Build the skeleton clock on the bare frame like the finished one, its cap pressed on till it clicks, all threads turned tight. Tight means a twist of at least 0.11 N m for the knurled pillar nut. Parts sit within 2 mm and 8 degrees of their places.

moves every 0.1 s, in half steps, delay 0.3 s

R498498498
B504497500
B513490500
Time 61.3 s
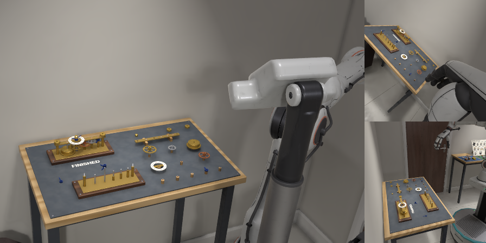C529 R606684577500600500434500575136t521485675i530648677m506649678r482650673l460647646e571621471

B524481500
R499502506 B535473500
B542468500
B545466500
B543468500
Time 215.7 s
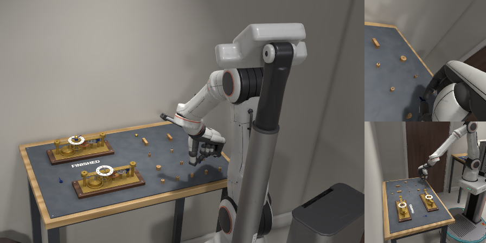C529 R536754625500600500561500580000t524551655i526578658m509564589r486560580l469560573e550623522

R397482468498470502500
R395482468499470504500
R392484467499470504500
R397488468498470502500
R392490467498468502500
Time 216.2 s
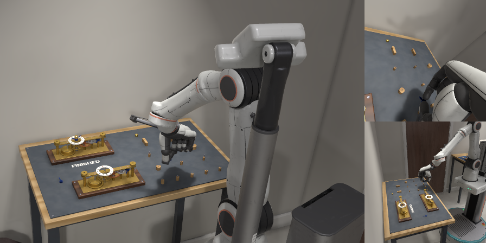C529 R505747615501600500535499594000t524551655i526578658m509564589r486561579l469560572e548622515

R392490467498470502500
R395492468498470502500
R401498469498472502500
R412502473499474504500
R427506477499478504500
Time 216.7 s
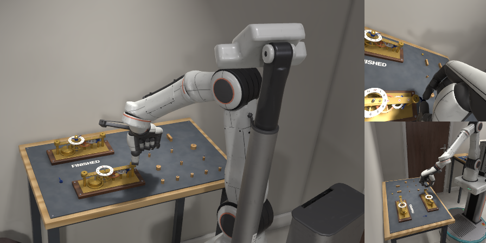C529 R478744607501600500510500600000t524551655i526578658m509564589r486561579l469560572e543623514

R448510483499486504500
R468514490500492502500
R485510497500496502500
hold
hold
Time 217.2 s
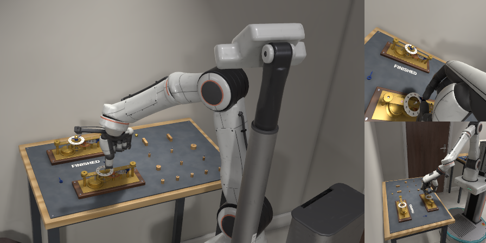C529 R456746599500600500488500599000t524551655i526578658m509564589r486561579l469560572e535625517

hold
R502500500
R502504502498500500500
R504508501
R504508501
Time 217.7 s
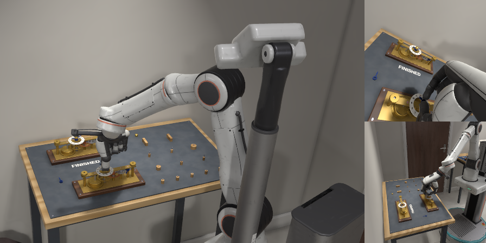C529 R454747599500600500487500599000t524551655i526578658m509564589r486561579l469560572e534625517

R504508501
R502508500
R502510500
R502510500
R502508500
